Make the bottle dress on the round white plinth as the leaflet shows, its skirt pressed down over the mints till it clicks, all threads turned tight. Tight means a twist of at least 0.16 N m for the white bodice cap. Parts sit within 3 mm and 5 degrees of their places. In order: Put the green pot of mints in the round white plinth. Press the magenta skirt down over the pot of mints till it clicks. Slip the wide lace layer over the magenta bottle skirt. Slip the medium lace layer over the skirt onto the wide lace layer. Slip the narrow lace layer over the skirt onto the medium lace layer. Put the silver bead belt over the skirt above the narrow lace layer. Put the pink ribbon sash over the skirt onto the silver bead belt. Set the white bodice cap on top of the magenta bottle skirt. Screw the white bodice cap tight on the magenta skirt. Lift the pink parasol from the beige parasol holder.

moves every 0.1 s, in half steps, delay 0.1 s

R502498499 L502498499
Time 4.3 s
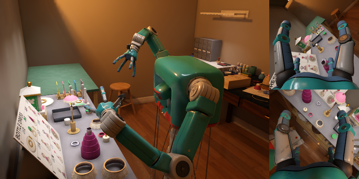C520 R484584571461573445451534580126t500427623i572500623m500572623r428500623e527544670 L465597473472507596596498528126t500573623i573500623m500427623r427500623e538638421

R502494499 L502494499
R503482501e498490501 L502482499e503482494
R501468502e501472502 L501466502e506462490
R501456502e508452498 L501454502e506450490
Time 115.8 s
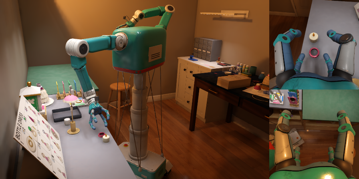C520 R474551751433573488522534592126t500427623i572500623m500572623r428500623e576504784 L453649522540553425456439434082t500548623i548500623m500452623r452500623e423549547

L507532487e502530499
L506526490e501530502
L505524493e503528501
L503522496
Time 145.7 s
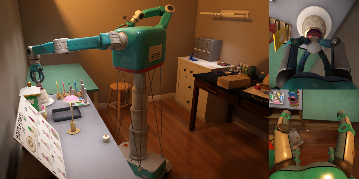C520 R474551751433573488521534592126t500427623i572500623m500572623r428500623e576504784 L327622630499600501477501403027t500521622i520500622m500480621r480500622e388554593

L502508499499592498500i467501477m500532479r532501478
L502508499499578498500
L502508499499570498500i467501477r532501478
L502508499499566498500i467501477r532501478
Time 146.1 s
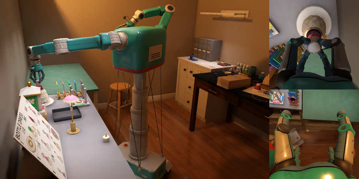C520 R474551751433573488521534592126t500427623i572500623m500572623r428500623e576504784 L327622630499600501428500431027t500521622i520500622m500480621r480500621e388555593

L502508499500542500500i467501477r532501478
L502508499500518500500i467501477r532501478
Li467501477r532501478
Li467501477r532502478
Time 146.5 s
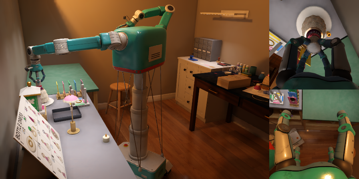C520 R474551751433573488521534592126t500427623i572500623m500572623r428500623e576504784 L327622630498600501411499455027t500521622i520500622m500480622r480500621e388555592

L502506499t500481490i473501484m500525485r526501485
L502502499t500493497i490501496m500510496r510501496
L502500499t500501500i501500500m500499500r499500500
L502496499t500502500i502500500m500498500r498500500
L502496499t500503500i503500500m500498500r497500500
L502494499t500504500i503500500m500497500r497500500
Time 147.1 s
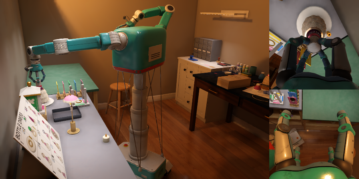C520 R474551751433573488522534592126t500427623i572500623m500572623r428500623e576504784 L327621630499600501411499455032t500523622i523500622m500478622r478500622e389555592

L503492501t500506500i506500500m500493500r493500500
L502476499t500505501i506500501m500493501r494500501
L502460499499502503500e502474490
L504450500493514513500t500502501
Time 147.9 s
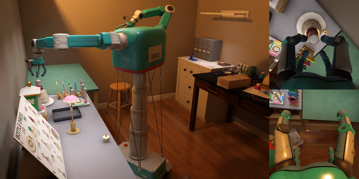C520 R474551751433573488521534592126t500427623i572500623m500572623r428500623e576504784 L329609630482598495405481474047t500530623i530500623m500470623r470500623e391546585

L529448496493546535500
L533450494496542536500
L535452493500538536500
L537454494503532537500
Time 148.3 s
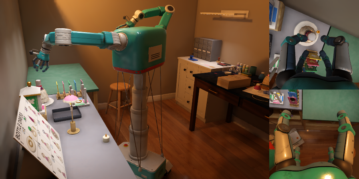C520 R474551751433573488521534592126t500427623i572500623m500572623r428500623e576504784 L334598630455589500411455507047t500530623i530500623m500470623r470500623e399538571

L541456492506526537500
L547456491507524535500
L553456493505522531500
L547462496506518524500
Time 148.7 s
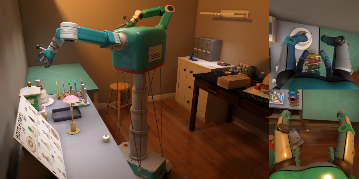C520 R474551751433573488522534592126t500427623i572500623m500572623r428500623e576504784 L342588628434573514430432522047t500530623i530500623m500470623r470500623e412529560

L534472496506514515500
L519486497504508507500
hold
L500498500
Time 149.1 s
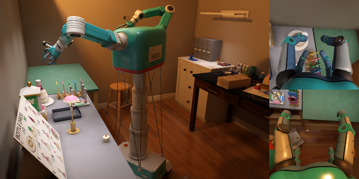C520 R474551751433573488522534592126t500427623i572500623m500572623r428500623e576504784 L350582628427564524442423526047t500530623i530500623m500470623r470500623e421523555

hold
B500500501
B500500511
B500500528
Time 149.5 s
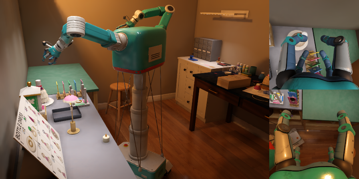C520 R474551751433573488522534592126t500427623i572500623m500572623r428500623e576504784 L350582628427564524442423526047t500530623i530500623m500470623r470500623e421523555

L501498497 B500500545
R499498498 B500501554
L501498497 B499502554
B499503545
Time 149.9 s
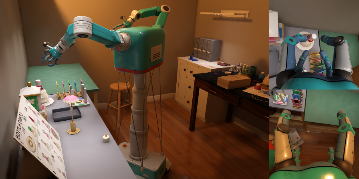C520 R466551747435573482512534593126t500427623i572500623m500572623r428500623e564504791 L355582611425564516439423520047t500530623i530500623m500470623r470500623e434523547

B500504529
L499498503 B501505516
L496500502 B500505520
B500506531
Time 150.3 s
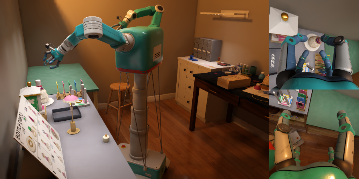C520 R459551743437573476503534594126t500427623i572500623m500572623r428500623e553504796 L362582598423564509438423514047t500530623i530500623m500470623r470500623e446523541

B500506537
B500508526
hold
R501498502
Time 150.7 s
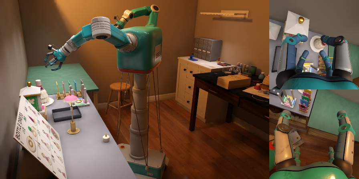C520 R453551739439573470495534594126t500427623i572500623m500572623r428500623e542504799 L368582586423564503437423509047t500530623i530500623m500470623r470500623e457523536

L503496501
hold
hold
hold
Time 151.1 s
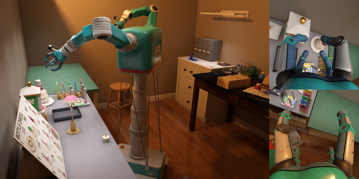C520 R453551739439573470495534594126t500427623i572500623m500572623r428500623e542505800 L369582586423564502437423509047t500530623i530500623m500470623r470500623e457523536

hold
hold
L515502485500494496500t500503500i503500500m500497500r497500500 B500500500
L528506467499486489500t500511500i511500500m500488500r489500500
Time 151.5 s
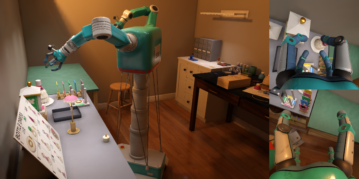C520 R453551739439573470495534594126t500427623i572500623m500572623r428500623e542505800 L368582586423564502437423509047t500530623i530500623m500470623r470500623e457523536

L543510448499482480500t500519500i519500500m500481500r481500500
L556514435500480470500t500522500i523500500m500477500r477500500
L564516424502478465500t500516500
L566518419503476462500
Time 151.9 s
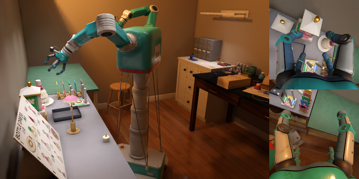C520 R453551739439573470495534594126t500427623i572500623m500572623r428500623e541505800 L377585576433574493426433501082t500548623i547500624m500453624r453500623e464519536

L562518420506468463500
L558518425509456466500
L555516429513442469500
L555514431515432472500
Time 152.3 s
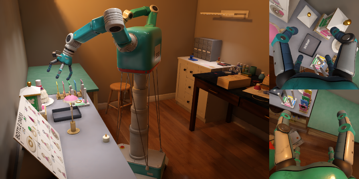C520 R453551739439573470495534594126t500427623i572500623m500572623r428500623e541505800 L391590558457589484414454478099t500556623i556500623m500444623r444500623e473513537

L555514431520422474500e508502498
L554514429524416476500
L554516429528420481500
L551518433528428485500
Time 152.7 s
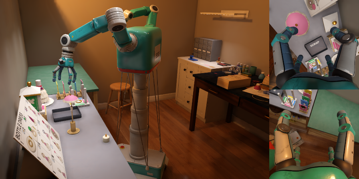C520 R453551739439573470495534594126t500427623i572500623m500572623r428500623e542505800 L403593543486598483433478429099t500557623i556500623m500444623r444500623e475513537

L540514448525444492500
L528510463520464494500
L515504481510482497500
hold
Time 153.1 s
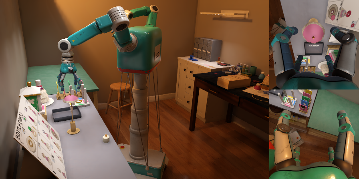C520 R453551739439573470495534594126t500427623i572500623m500572623r428500623e542505800 L412597532498600499468498405099t500557623i556500623m500444623r444500623e477512537

L500498500500500500500
hold
hold
L501516502
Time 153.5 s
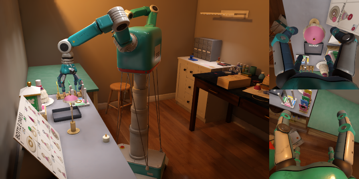C520 R453551739439573470495534594126t500427623i572500623m500572623r428500623e542505800 L412597531498600500471500404099t500557623i556500623m500444623r444500623e478512537

L501534502
L500546500
L500548500
L500548500
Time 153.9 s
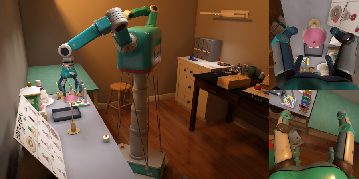C520 R453551739439573470495534594126t500427623i572500623m500572623r428500623e541505800 L412604531498600500470500405099t500557623i556500623m500444623r444500623e475514537

L502548499
L502542499
L500534500
L500518500
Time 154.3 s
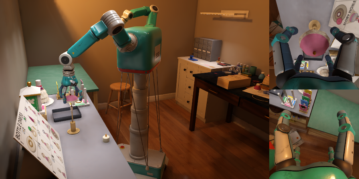C520 R453551739439573470495534594126t500427623i572500623m500572623r428500623e541505800 L412614531498600500470500404099t500557623i556500623m500444623r444500623e470517536

hold
L502498499
hold
Lt500493500i496500500m500504500r505500500
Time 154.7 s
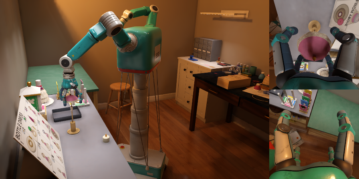C520 R453551739439573470495534594126t500427623i572500623m500572623r428500623e541505800 L412617531498600500470500404099t500557623i556500623m500444623r444500623e469518536

Lt500485500i489500500m500512500r512500500
L500496500t500487500i488500500m500512500r512500500
Lt500493500i489500500m500511500r511500500
Li495500500m500505500r505500500
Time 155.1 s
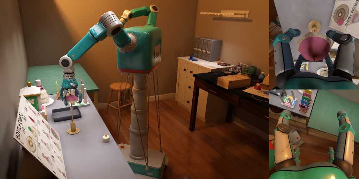C520 R453551739439573470495534594126t500427623i572500623m500572623r428500623e541505800 L412617531498600500470500404078t500544623i548500623m500453623r453500623e469518536

Lt500498500i496500500m500504500r504500500
Lt500502500i493500500m500506500r506500500
Lt500499499i487500498m500513498r513500498
Lt500494499i484500497m500517497r517500497
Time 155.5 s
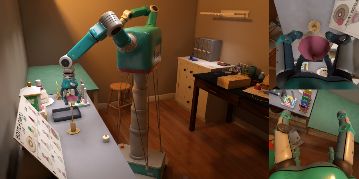C520 R453551739439573470495534594126t500427623i572500623m500572623r428500623e541505800 L412617531498600500470500404071t500543623i541500623m500458623r459500623e469518536

Lt500494499
Lt500493500i491500499m500509499r509500499
L500494500i495500500m500504500r505500500
L500492500i498500501m500502501r502500501
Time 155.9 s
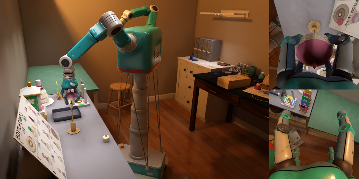C520 R453551739439573470495534594126t500427623i572500623m500572623r428500623e541505800 L412617531498600500470500404050t500537623i527500621m500474621r473500621e469518536

L500488500i499500501r501500501
L500484500t500501500i511500502m500489502r488500502
L500468500t500506500i519500501m500484501r481500501
L503464501i517500501m500486501r483500501
